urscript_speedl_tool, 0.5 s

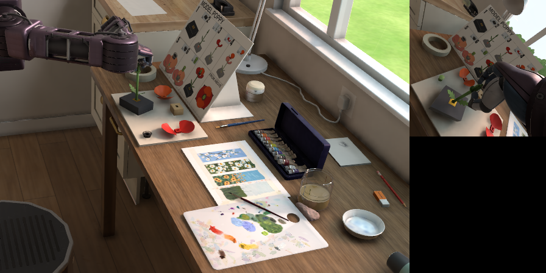R -122 851 1796, 7 99 8, 72 -10 69, 11, tips 15 23 91, 14 56 92, 5 37 60, -8 34 53, -18 34 47. Base. Camera 992, 5 51 86, 100 -10 0

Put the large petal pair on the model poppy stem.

speedl(in_tool([0.000, 0.004, -0.031, 0.00, 0.00, 0.00]), a=5)
rq_move(221)
set_thumb([0.000, 0.000, 0.000])
set_index([0.000, 0.000, 0.000])
set_middle([0.000, -0.001, 0.003])
set_ring([0.000, 0.000, 0.003])
set_little([0.001, -0.002, 0.008])
set_base([0.000, 0.000, 0.000])
